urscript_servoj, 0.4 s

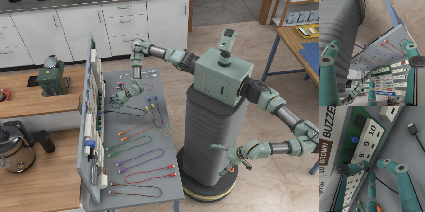R joints -24 90 -24 116 24 -78 -32, 350 -637 124, 48 -64 -60, -36 48 -80, 24, tips 0 -18 147, 19 10 146, -18 10 146. L joints 95 71 -96 122 -88 77 52, 383 230 286, -2 -53 -85, 88 39 -27, 142, tips 0 82 147, 71 -41 147, -71 -41 147. Torso joints 481. Base. Camera 1120 437 1491, -51 -43 -74, -61 79 -4
servoj([-0.4266, 1.5744, -0.4232, 2.0298, 0.4225, -1.3618, -0.5498]) # right
rq_move(211) # right
set_thumb([0.000, -0.018, 0.147]) # right
set_index([0.019, 0.010, 0.146]) # right
set_middle([-0.018, 0.010, 0.146]) # right
servoj([1.6584, 1.2396, -1.6728, 2.1313, -1.5359, 1.3360, 0.9049]) # left
rq_move(0) # left
set_thumb([0.000, 0.082, 0.147]) # left
set_index([0.071, -0.041, 0.147]) # left
set_middle([-0.071, -0.041, 0.147]) # left
set_torso([0.481])
set_base([0.000, 0.000, 0.0000])

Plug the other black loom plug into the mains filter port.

servoj([-0.4726, 1.6162, -0.4966, 1.9838, 0.6254, -1.4432, -0.2995]) # right
rq_move(213) # right
set_base([0.000, 0.000, -0.0001])
